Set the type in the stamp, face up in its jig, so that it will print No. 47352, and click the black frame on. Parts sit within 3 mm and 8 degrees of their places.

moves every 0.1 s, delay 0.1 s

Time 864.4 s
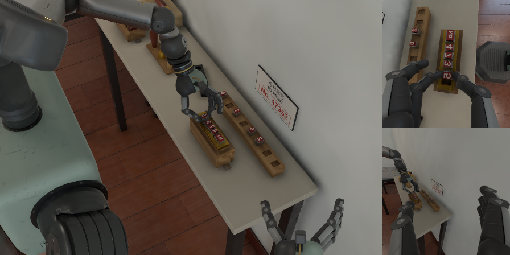C551 R558712364522507597596480480126t500425645i523574647m500574647r477574647e477721254 L511766478537585464415516450017t500520646i523458647m500486647r477458647e412688517

L503502497506502512500
L503503497507501513500
L503503497507500511500
L501500498504500507500
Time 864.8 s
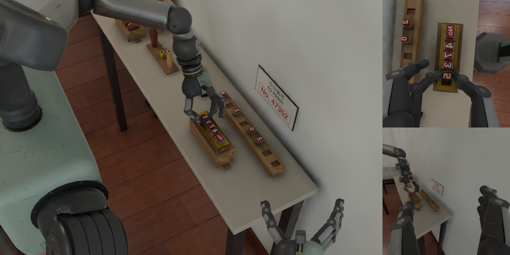C551 R558713364522507597596480480126t500425645i523574647m500574647r477574647e477721254 L512768477521594472412505452017t500520646i523458647m500486647r477458647e427687514

hold
Lt500499499m500502499
Lt500498498m500503498
Lt500515499m500488500
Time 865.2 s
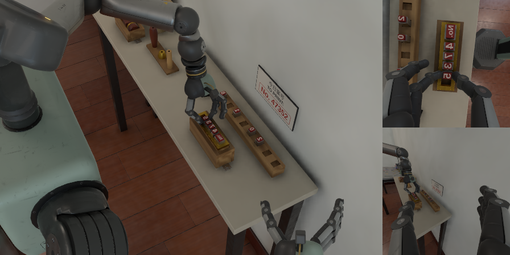C551 R558712364522507597596480480126t500425645i523574647m500574647r477574647e476721254 L512768477519594473412503452018t500521646i523458647m500485647r477458647e429686514

Lt500525498m500485499
Lt500525498m500484499
Lt500508500m500489500
Lt500496501m500496500
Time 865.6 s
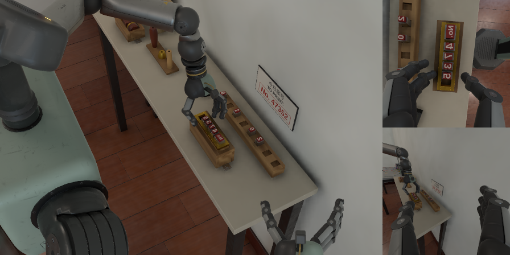C551 R558712364522507597596480480126t500425645i523574647m500574647r477574647e476721254 L512768477518594473412503452054t500542644i523458647m500470646r477458647e429686514

Lt500491501
Lm500501500
hold
Lt500497500
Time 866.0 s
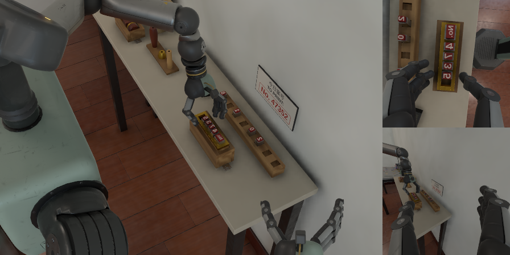C551 R558712364522507597596480480126t500425645i523574647m500574647r477574647e476721254 L512768477519594473412503452048t500534645i523458647m500468647r477458647e429686514

hold
Lt500499500
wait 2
L499488500
L503477499e505489500
L519480494e521490495
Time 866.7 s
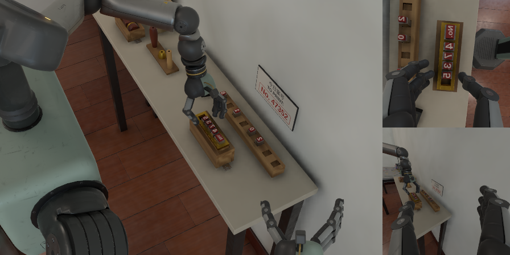C551 R558712364522507597596480480126t500425645i523574647m500574647r477574647e476721254 L512764477519594473412504452047t500533645i523458647m500468647r477458647e429684514

L536489488e537495488
L545500485500500500500e544501482
L547506485500500499500e545503479
L546510485e542503476
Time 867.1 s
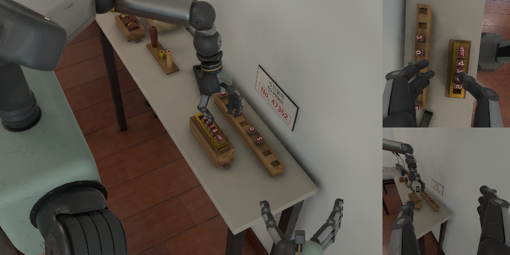C551 R558712364522507597596480480126t500425645i523574647m500574647r477574647e477721255 L528761472519594472412503452047t500533645i523458647m500468647r477458647e447683507

L544510486
L543513486500499498500
L536519488
L523524493
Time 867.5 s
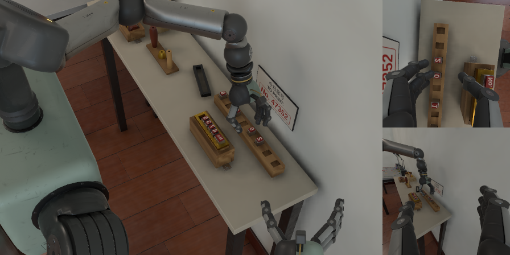C551 R558712364522507597596480480126t500425645i523574647m500574647r477574647e477721254 L546766466519594472412504452047t500533645i523458647m500468647r477458647e460685498

L511524497501500499500
L502520499
L499511501
L498505501
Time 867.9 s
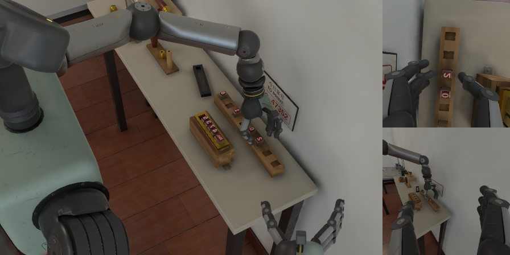C551 R558713364522507597596480480126t500425645i523574647m500574647r477574647e476721254 L553776464520594473412504452047t500533645i523458647m500468647r477458647e467690490

L498502500
hold
hold
hold
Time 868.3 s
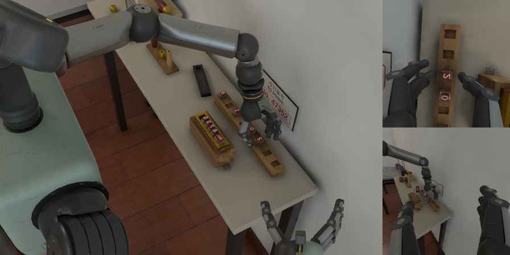C551 R558713364522507597596480480126t500425645i523574647m500574647r477574647e476721254 L553778464520594473413505452047t500533645i523458647m500468647r477458647e467691490

hold
hold
hold
L498499501
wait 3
Lt500486500m500516500
hold
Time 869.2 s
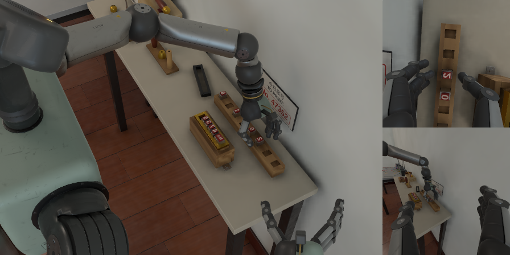C551 R558712364522507597596480480126t500425645i523574647m500574647r477574647e476721254 L553778464520594473413505452046t500533645i523458647m500469647r477458647e467691490

Lm500516500
hold
hold
Lt500497499m500506498
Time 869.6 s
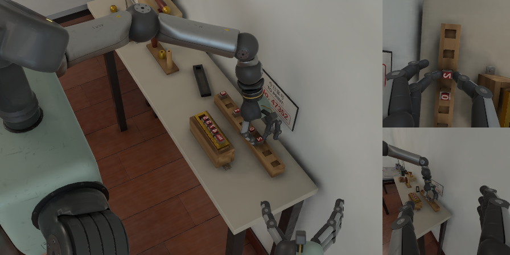C551 R558712364522507597596480480126t500425645i523574647m500574647r477574647e476721254 L553778464520594473413505452019t500521645i523458647m500484648r477458647e467691490

Lt500496499m500508498
Lt500494498m500510496
Lt500493498m500512496
Lt500492497m500513495
Lt500491497m500514494
hold
L499498500
L499491500
L498482501
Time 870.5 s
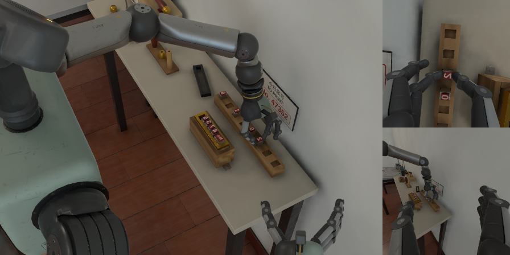C551 R558713364522507597596480480126t500425645i523574647m500574647r477574647e476721254 L553777464520594473413505452017t500521645i523458647m500486647r477458647e467691490

L495471502499500499500
L489464504499500498500
L477463509498500496500e471485527
L465470513496499494500
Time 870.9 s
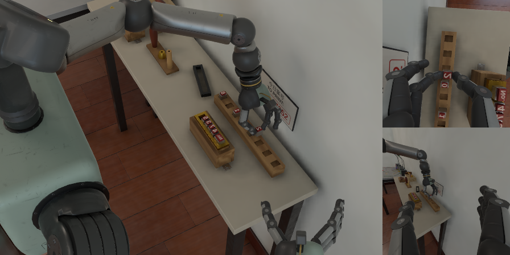C551 R558713364522507597596480480126t500425645i523574647m500574647r477574647e476721254 L548763466524593472413507452017t500521645i523458647m500486647r477458647e459684499

L457481517495499493500
L451492519495500493500
L450497519495500493500
L452499518496499493500
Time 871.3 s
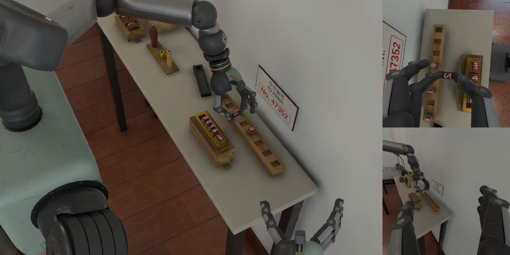C551 R558712364522507597596480480126t500425645i523574647m500574647r477574647e476721254 L529757474534588466415514450017t500521645i523458647m500486647r477458647e432686513

L455501517497500494500
L459503515497500497500
L468506512
L477511509
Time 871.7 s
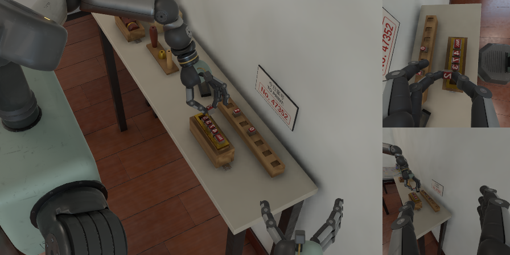C551 R558712364522507597596480480126t500425645i523574647m500574647r477574647e477721254 L511759481539584464416517449017t500521645i523458647m500486647r477458647e411686517

L488511504e492498501
L495510501
L499505500
L499502500
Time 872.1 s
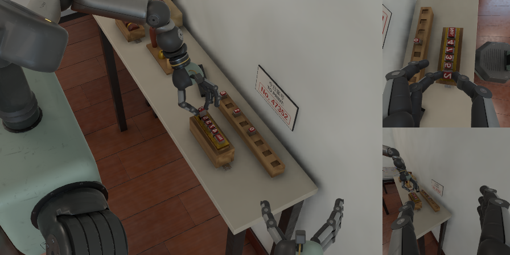C551 R558712364522507597596480480126t500425645i523574647m500574647r477574647e477721254 L508763482539584463416516449017t500521645i523458647m500486647r477458647e408686517

L499500500
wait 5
L500499499
hold
hold
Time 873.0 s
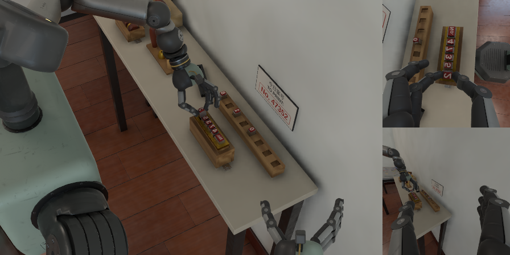C551 R558712364522507597596480480126t500425645i523574647m500574647r477574647e477721254 L509763482539585463416516449017t500521645i523458647m500486647r477458647e408686517

hold
L499500500500500499500
hold
hold
hold
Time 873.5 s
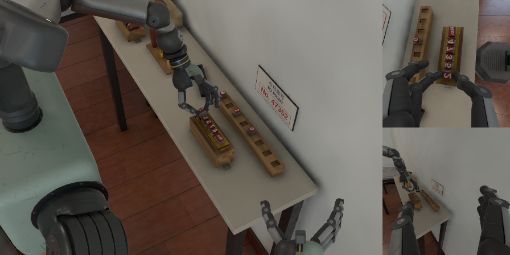C551 R558712364522507597596480480126t500425645i523574647m500574647r477574647e477721254 L509763482539584463416517449017t500521645i523458647m500486647r477458647e408686517

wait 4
L499501501
L499502501500501499500
L499502500
L499502500
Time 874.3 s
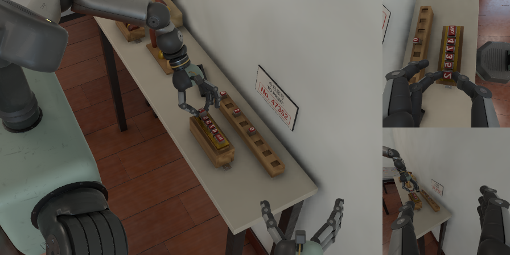C551 R558712364522507597596480480126t500425645i523574647m500574647r477574647e477721254 L509764482540584463415518450017t500521645i523458647m500486647r477458647e408687517

L499502500
L498502500
L497502501
L498502500502500503500
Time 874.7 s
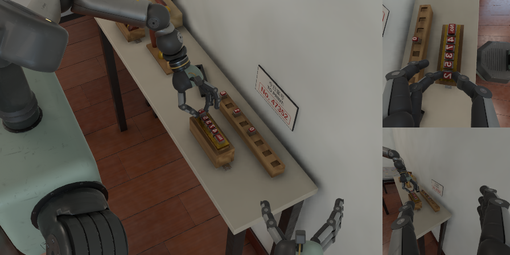C551 R558712364522507597596480480126t500425645i523574647m500574647r477574647e477721254 L509766483540584463415518450017t500521645i523458647m500486647r477458647e408687517

L501502498504500508500
L503503497506501511500
L504503497507501513500t500499500m500502500
L503502497507501512500t500498500m500502499
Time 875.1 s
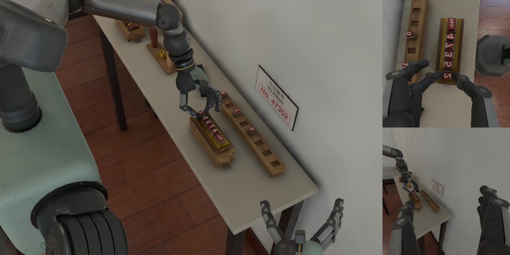C551 R558712364522507597596480480126t500425645i523574647m500574647r477574647e477721254 L509767482529590468413510451017t500521645i523458647m500486647r477458647e415687517

Lt500497500m500504499
L499499500501500502500t500495499m500506498
Lt500494498m500508497
Lt500493497m500510496
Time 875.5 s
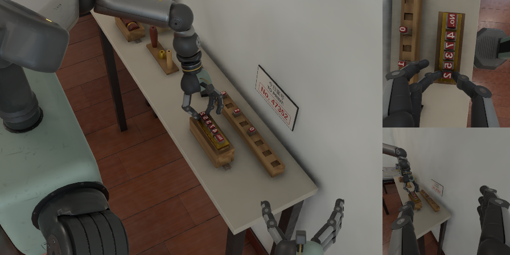C551 R558712364522507597596480480126t500425645i523574647m500574647r477574647e477721254 L510768482520594472413505452018t500521646i523458647m500485647r477458647e424686515

Lt500512499m500489499
Lt500524498m500486499
Lt500529497m500485499
Lt500513499m500486500
